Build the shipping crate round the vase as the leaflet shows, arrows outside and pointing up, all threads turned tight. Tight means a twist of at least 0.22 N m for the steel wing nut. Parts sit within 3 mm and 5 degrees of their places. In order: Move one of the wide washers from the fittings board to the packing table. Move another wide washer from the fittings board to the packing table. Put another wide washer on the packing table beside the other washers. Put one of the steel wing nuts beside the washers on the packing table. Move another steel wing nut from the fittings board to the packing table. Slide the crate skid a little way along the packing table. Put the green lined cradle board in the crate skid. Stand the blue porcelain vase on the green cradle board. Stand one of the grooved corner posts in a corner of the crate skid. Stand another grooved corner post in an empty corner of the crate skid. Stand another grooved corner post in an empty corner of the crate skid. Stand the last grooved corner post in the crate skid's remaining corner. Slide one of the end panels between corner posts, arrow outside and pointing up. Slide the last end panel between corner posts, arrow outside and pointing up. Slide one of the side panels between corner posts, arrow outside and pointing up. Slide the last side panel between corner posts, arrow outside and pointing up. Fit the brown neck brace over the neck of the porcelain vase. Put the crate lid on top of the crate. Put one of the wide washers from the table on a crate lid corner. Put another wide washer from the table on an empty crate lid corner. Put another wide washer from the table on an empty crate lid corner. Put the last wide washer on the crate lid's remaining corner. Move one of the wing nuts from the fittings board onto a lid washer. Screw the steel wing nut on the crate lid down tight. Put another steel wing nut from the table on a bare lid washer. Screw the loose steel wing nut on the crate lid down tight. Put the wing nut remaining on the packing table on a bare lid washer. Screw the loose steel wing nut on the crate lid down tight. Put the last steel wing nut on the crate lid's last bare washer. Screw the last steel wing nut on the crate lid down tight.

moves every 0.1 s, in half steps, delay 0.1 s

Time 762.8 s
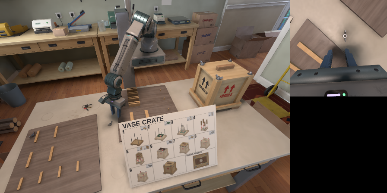C540 R451657387492599489415499553034e491547456

R470512490498504501500
hold
hold
hold
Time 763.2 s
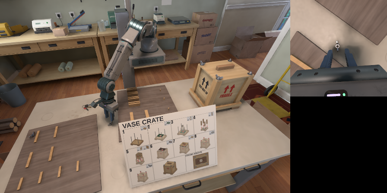C540 R443660385491599488418500557034e486553455

hold
R499510498500502500500
R500520496
R499536491499502498500
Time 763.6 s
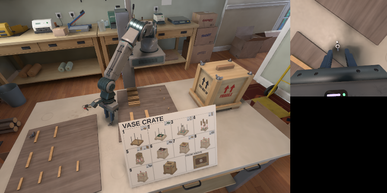C540 R443661384491599488418500557034e486554455

R498546489499502498500
R497546492
R497536495
R498522497
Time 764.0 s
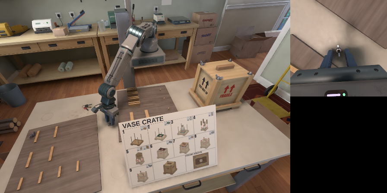C540 R442669383492599488419500558034e485562453

R499510498
R500504500
hold
R500504500500500500466
hold
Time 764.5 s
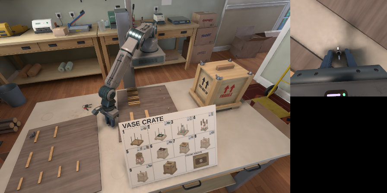C540 R442672382492599488419501558034e484565453

hold
hold
hold
hold
R498492501
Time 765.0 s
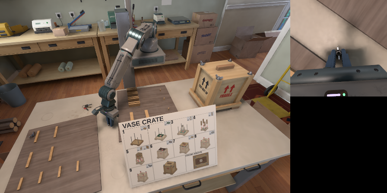C540 R442672382492599487419501558015e484565453

R498474501
R500442500
R501418502
R501398502500502500500
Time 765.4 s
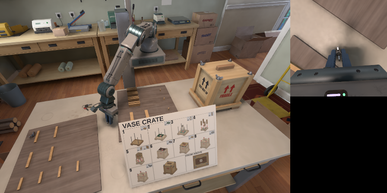C540 R442664382492599487419501558015e485560454

R499392503
R499390503
R501392502
R500390500
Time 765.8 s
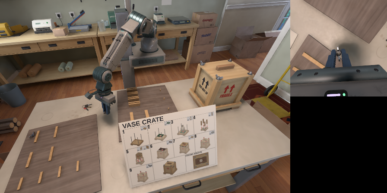C540 R442639382492599487419501559015e488542458

R500388500
R500390500
R501394502
R505396504
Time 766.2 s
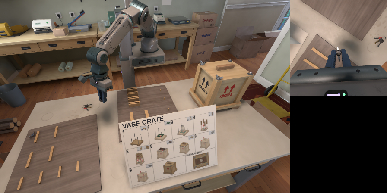C540 R442618382492599487419501559015e489533462

R510400505500498500500
R521412511500496500500
R533428515500494500500
R550446520500492500500
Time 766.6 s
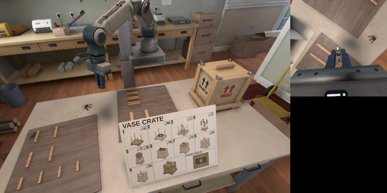C540 R446597384492599487417501556015e492522468

R566460527502488499500
R581476532502486499500
R591488535500484500500
R598496540500482500500
